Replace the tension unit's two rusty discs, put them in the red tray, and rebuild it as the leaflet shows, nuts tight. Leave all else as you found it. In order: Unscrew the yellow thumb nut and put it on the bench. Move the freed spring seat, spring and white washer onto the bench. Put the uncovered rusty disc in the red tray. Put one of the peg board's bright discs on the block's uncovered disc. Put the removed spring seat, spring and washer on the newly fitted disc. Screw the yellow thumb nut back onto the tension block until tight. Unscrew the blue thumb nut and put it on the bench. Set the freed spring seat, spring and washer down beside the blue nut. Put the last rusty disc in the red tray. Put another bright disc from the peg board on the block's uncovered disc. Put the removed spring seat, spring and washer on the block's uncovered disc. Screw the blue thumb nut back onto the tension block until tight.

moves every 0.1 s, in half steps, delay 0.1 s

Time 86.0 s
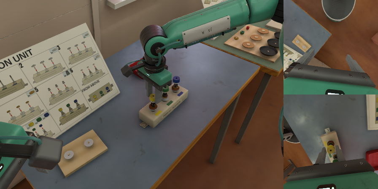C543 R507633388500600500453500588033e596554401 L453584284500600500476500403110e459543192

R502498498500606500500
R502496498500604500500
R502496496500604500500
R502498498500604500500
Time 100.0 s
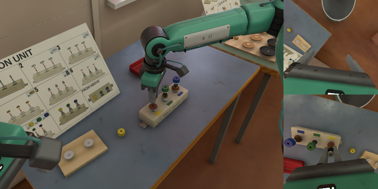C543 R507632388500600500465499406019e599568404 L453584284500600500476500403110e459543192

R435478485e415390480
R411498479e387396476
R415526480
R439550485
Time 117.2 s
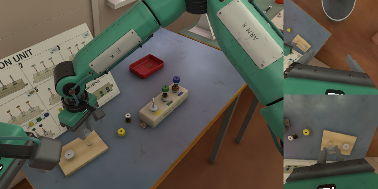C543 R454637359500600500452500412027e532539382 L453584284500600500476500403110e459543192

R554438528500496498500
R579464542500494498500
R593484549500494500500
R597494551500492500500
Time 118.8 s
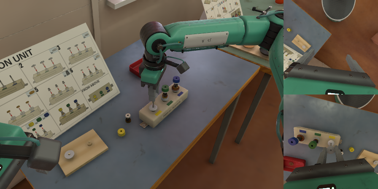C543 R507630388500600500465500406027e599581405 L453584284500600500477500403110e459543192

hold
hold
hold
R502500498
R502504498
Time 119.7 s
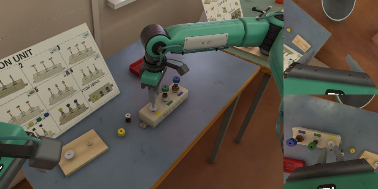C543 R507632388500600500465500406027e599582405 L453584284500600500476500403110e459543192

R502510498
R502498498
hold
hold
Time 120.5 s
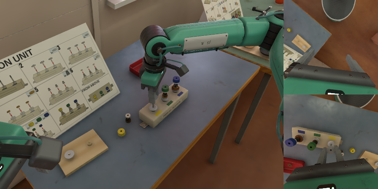C543 R507633388500600500465500406027e599581405 L453584284500600500476500403110e459543192

hold
R502496496
R502500496
R504504498
R504506498
R504510498
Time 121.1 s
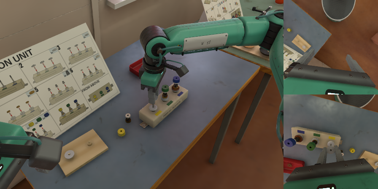C543 R507634388500600500465500406027e599582405 L453584284500600500476500403110e459543192

R504508498
R504508498
R504508498
R504508498
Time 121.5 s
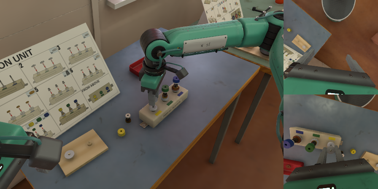C543 R507636388500600500465500406027e599582405 L453584284500600500476500403110e459543192

R504508498
R504508498
R504508498
R504508498
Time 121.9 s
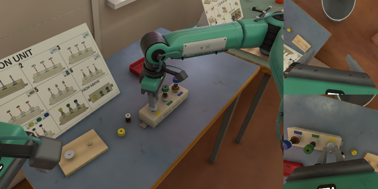C543 R507638388500600500465500406027e599582405 L453584284500600500476500403110e459543192

R504508498
R504508498
R504508498
R504508498
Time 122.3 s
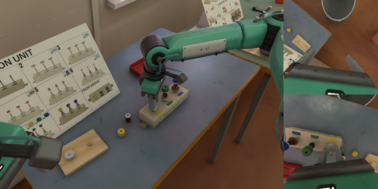C543 R507640388500600500465499406027e599582405 L453584284500600500476500403110e459543192

R504508498
R504508498
R504508498
R504506498
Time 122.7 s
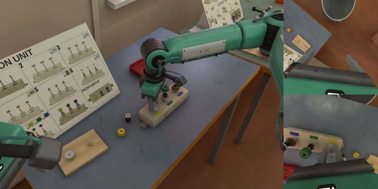C543 R507643388500600500465500406027e599582405 L453584284500600500476500403110e459543192

R504504498
hold
hold
R502498498
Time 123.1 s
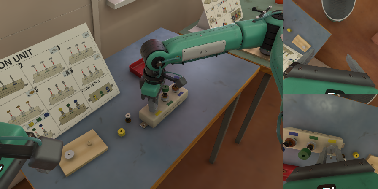C543 R507643388500600500465499406027e598581405 L453584284500600500476500403110e459543192

hold
hold
R504498498
hold
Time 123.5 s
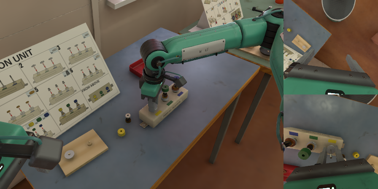C543 R507643388500600500465500406027e598580405 L453584284500600500476500403110e459543192

hold
hold
hold
R502498498500500500511
hold
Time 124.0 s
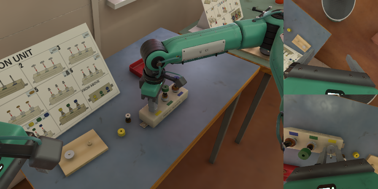C543 R507643388500600500465500406027e598581405 L453584284500600500476500403110e459543192

hold
hold
R504496498
R506482498
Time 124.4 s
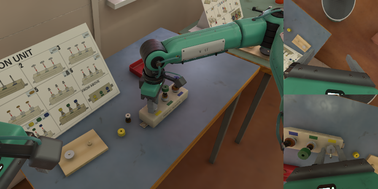C543 R507643388500600499465499406038e598579405 L453584284500600500476500403110e459543192

R506464498
R504442498
R500426496
R480438493e472396494
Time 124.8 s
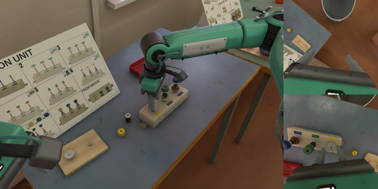C543 R507636388500600500465499406038e599582405 L453584284500600500476500403110e459543192

R453462489e443362488
R433482485e421386486
R421504484e403414483
R419528484e397438482
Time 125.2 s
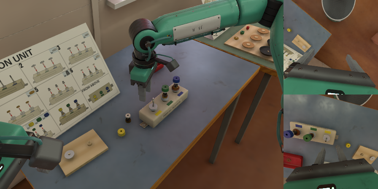C543 R498627386501600500465500406038e588558403 L453584284500600500476500403110e459543192

R441554486e415472488
R471570492e444502496
R492564497
R500548498
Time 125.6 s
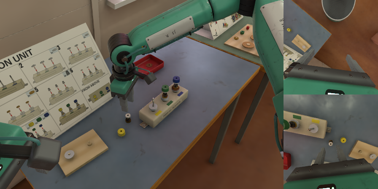C543 R485640384501600500465500406038e569551400 L453584284500600500476500403110e459543192

R502526498502498502500
R502508498
hold
R502498498
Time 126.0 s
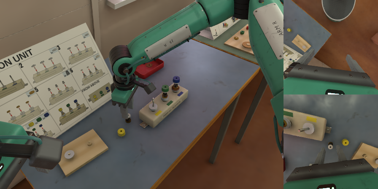C543 R485645384500600500466500406038e568552400 L453584284500600500476500403110e459543192

hold
hold
hold
R502514498
R502532500
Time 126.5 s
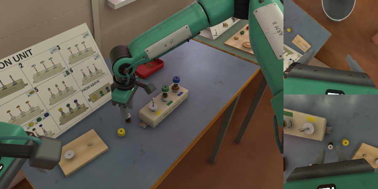C543 R485646384500600500466500406038e568552401 L453584284500600500476500403110e459543192

R502540500
R502540500
R502532500
R502520498
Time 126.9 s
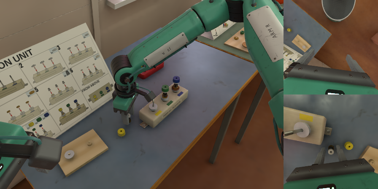C543 R485654385500600500466500406038e565554401 L453584284500600500476500403110e459543192

R502508496
hold
R500498498
R500498498500500500473
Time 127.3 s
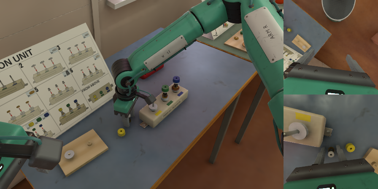C543 R485657385500600500466500406038e564555401 L453584284500600500476500403110e459543192

hold
hold
hold
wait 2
R502484498
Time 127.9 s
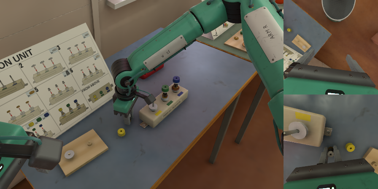C543 R485656385500600500466500406019e563555401 L453584284500600500476500403110e459543192

R502466498
R502444498
R502426498
R500416498
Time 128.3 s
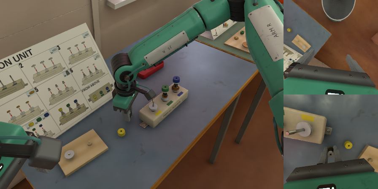C543 R485650385500600500466500406019e567553401 L453584284500600500476500403110e459543192

R504414498e524486498
R518416501
R538426503
R566448509500502500500
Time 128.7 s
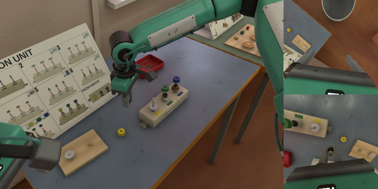C543 R486632385500600500466500406019e574550400 L453584284500600500476500403110e459543192

R585472512
R585494512
R572508509
R544520503
